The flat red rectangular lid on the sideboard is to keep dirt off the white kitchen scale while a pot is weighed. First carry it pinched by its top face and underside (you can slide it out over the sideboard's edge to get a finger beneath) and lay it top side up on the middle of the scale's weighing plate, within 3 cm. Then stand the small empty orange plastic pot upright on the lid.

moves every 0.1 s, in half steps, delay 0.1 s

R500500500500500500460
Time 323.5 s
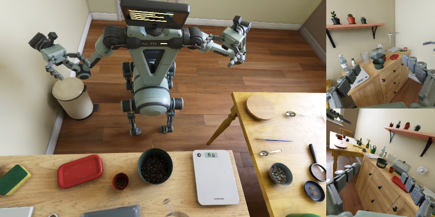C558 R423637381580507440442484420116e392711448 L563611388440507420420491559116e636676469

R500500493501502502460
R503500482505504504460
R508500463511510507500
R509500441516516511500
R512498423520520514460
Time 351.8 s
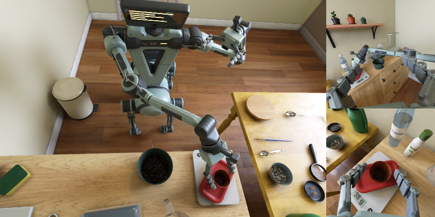C558 R572663285543576451418511444084e483640368 L563611388440507420420491559116e636676469

R479440520
R476430526
R475432529e474482492
R476438526
R481456519
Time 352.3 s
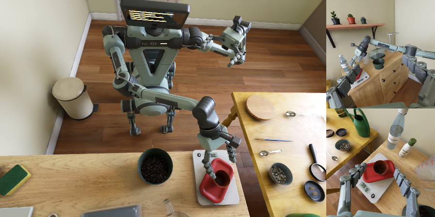C558 R566646292543576451418511444084e475635366 L563611388440507420420491559116e636676469

R488472514
hold
R498498501
hold
hold
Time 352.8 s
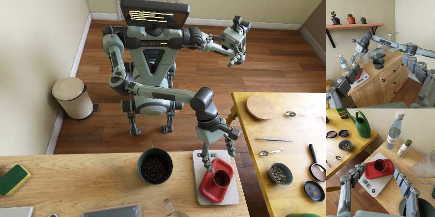C558 R564642294543576451418511444084e473633365 L563611388440507420420491559116e636676469

hold
hold
hold
hold
hold
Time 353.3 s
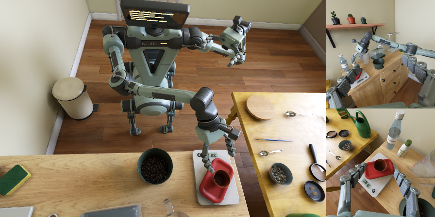C558 R564642294543576452418511444084e473633365 L563611388440507420420491559116e636676469

done
